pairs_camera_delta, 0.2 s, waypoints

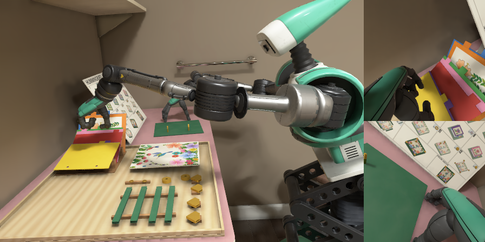R -24 -10 1478, 7 96 26, -100 6 3, 96, tips 14 -10 124, 21 103 125, 4 104 125, -12 104 122, -28 103 103. L -283 31 1005, 6 89 46, 100 -3 -8, 16, tips 17 -25 107, 17 -69 108, 6 -43 74, -10 -40 66, -22 -39 60. Base. Camera 385, -7 -96 -26

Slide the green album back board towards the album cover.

R: position x=+25 y=+7 z=-31 rotation rx=+0.2 ry=+5.6 rz=+0.3 thumb thumb_x=+1 thumb_y=+0 thumb_z=+0 middle middle_x=+0 middle_y=-1 middle_z=+0 ring ring_x=+0 ring_y=+0 ring_z=+0 little little_x=+0 little_y=+0 little_z=+0 | L: position x=+0 y=+0 z=+0 grip=-1 thumb thumb_x=+0 thumb_y=+0 thumb_z=+0 index index_x=+0 index_y=+0 index_z=+0 middle middle_x=+0 middle_y=+0 middle_z=+0 ring ring_x=+0 ring_y=+0 ring_z=+0 little little_x=+0 little_y=+0 little_z=+0
